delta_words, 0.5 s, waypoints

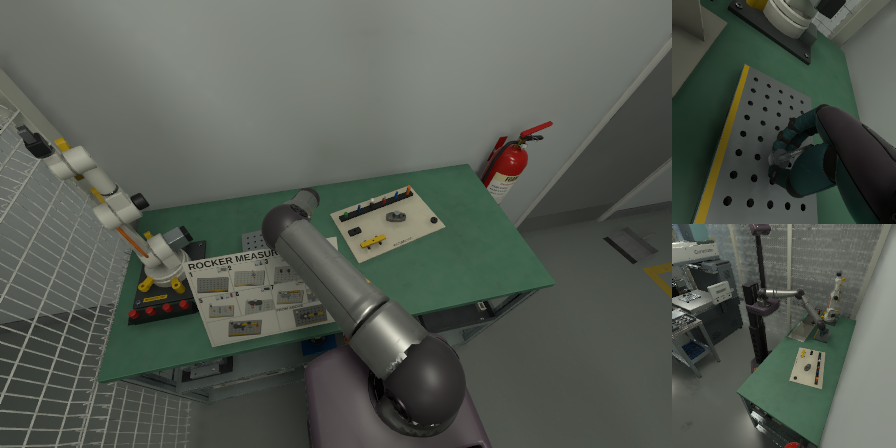R -204 885 603, 0 100 0, -100 0 2, 16, tips 16 32 124, 24 62 125, 6 63 125, -10 43 56, -22 41 51. Base. Head -11 53. Camera 926, 0 80 60, 100 0 0

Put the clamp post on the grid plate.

R near 2 cw 57 tipright 1 close 15t500508498i499496499m500496498r499500500l501499501 B500500500
